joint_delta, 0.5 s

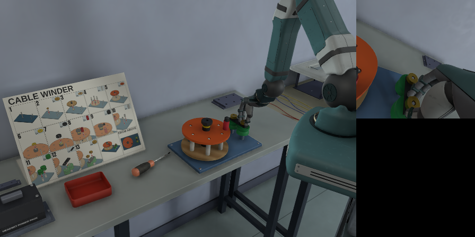R joints 40 41 137 -36 11, 396 -253 100, 10 7 -99, 66 -75 1, 18, tips 10 30 124, 24 61 125, 7 66 125. Torso joints 792. Base. Camera 42 937 787, 42 -76 -49, -86 -50 3

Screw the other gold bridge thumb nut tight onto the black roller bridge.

R517525522425689484t512532487i497486494m498481492 B500500500
